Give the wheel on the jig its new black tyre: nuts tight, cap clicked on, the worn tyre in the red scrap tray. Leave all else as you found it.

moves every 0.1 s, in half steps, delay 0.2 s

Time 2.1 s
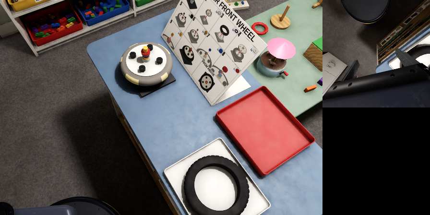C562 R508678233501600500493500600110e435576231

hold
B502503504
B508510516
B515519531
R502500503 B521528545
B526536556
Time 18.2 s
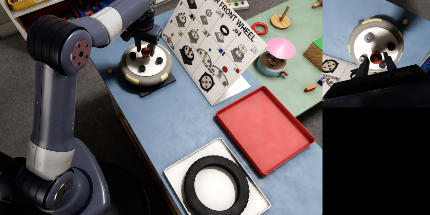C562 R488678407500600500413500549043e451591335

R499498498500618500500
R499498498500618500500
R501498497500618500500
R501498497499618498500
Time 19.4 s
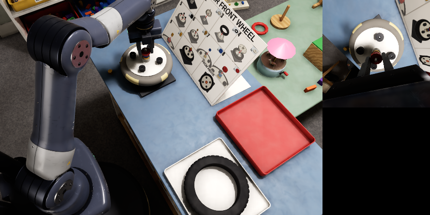C562 R488678407500600500598500522033e451591335

R501498497500450500500
R501498497500406500500
R501498497502386499500
R499498498503380501500
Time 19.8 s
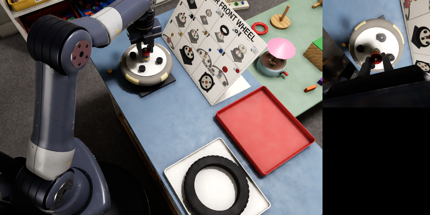C562 R488678407500600500590500544032e451591335

R499498498503380501500
R499498498503380501500
R501498497503380501500
R501498497503380501500
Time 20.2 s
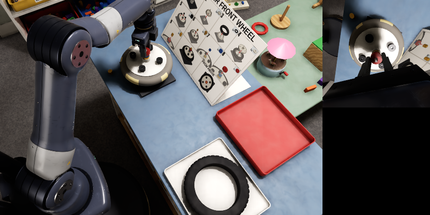C562 R488678407500600500523500597032e451591335

R501498497503380501500
R499498498503382501500
R499498498503382501500
R499498498503380501500
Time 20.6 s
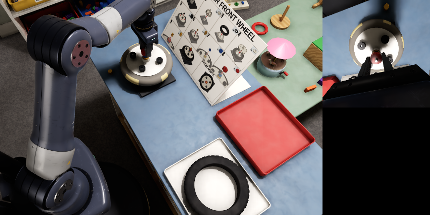C562 R488678407500600500439501579032e451591335

R499498498501380502500
R499498498501382502500
R499498498502382503500
R499498498502382503500
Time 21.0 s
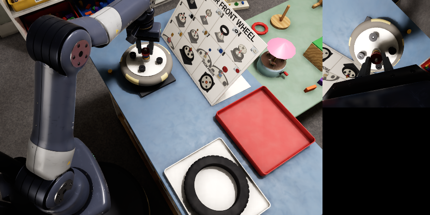C562 R488678407501600500400501502032e451591335

R499498498501380502500
R499498498499380503500
R499498498499380503500
R499498498501378502500
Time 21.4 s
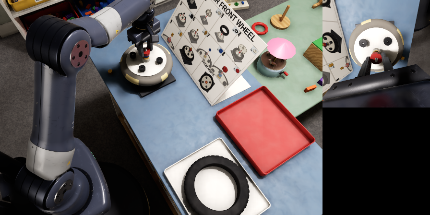C562 R488678407501600500435501424032e451591335

R499498498501382502500
R499498498501382502500
R499498498500382500500
R499498498500390500511
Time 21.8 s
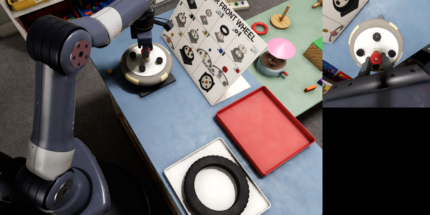C562 R488678407500600500519500402032e451591335

R499498498500430500500
R499498498500474500500
R501498497500496500500
hold
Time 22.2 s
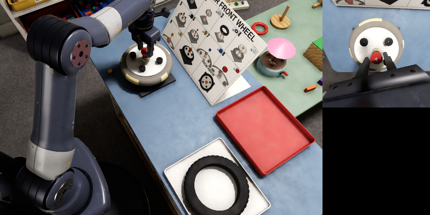C562 R488678407500600500574500432043e451591335

hold
R501498497500550500500
R501498497500600500500
R501500497500616500500
R501498497500618500500
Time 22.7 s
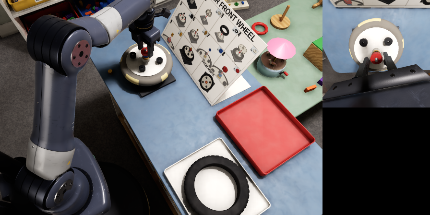C562 R488678407500600500571500429043e451591335

R501498497500620500500
R499498498499618498500
R498498497499618498500
R498498497500618500500
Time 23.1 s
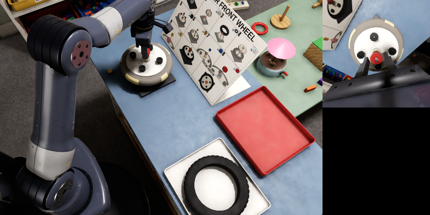C562 R488678407500600500481500402043e451591335

R501498497500620500500
R501498497498620501500
R501498497500618500500
R501498497500618500500
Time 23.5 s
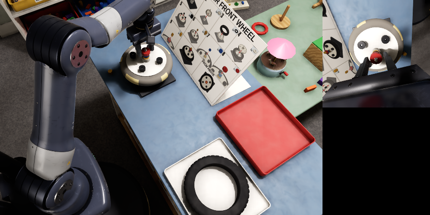C562 R488678407500600500412500453043e451591335

R501498497500618500500
R501500497500620500500
R499498498500618500500
R499498498500618500500
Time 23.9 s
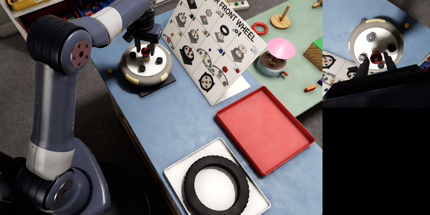C562 R488678407500600500408500539043e451591335

R499498498498620501500
R499498496498620501500
R501498497500620500500
R501498497499618498500
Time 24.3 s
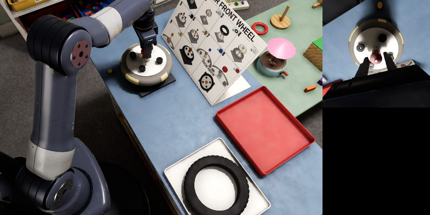C562 R488678407500600500471500596043e451591335

R499498498499620498500
R499498498500618500500
R501498497500618500500
R501498497500612500460
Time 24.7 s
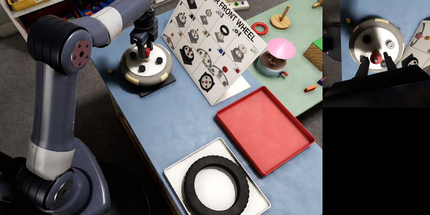C562 R488678407500600500557500582043e451591335

R499498498500568500460
R501498497500524500460
hold
R501498497500492500500
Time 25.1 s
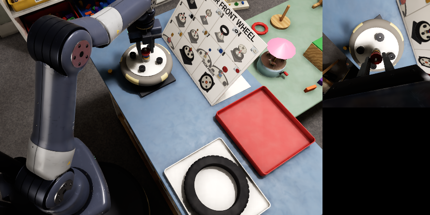C562 R488678407500600500597500525035e451591335

R501498497502450499500
R501498497502406499500
R501498497502384499500
R501498497502382499500
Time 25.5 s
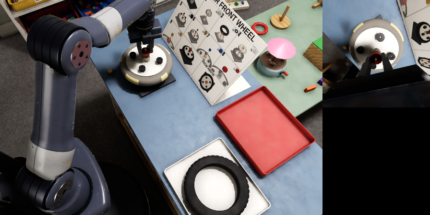C562 R488678407500600500594500535031e451591335

R501498497503382501500
R501498497503382501500
R501498497503380501500
R501498497503380501500
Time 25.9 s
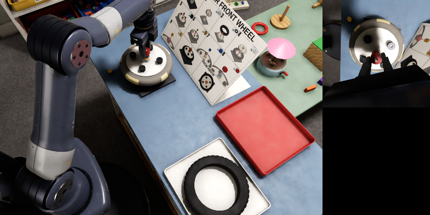C562 R488678407500600500544500590031e451591335

R501498497503380501500
R501498497503382501500
R501498497502382503500
R501498497502380503500
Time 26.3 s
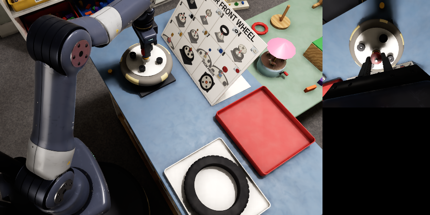C562 R488678407501600499457501590031e451591335

R499498498502382503500
R499498498501380502500
R499498498501382502500
R499498498501380502500
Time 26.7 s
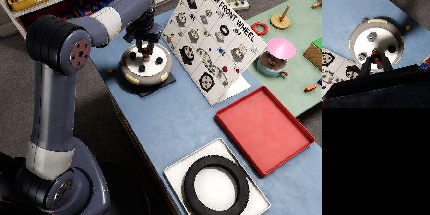C562 R488678406501600500401501513030e451591335

R501498497501378502500
R499498498501382502500
R499498498501380502500
R499498498501380502500
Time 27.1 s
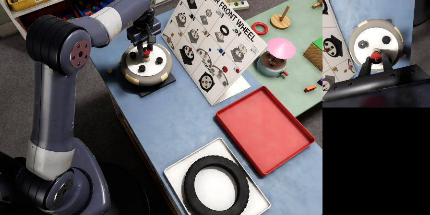C562 R488678407501600500427501432030e451591335

R499498498501380502500
R499498498500380500500
R499498498500380500500
R499498498501388502512
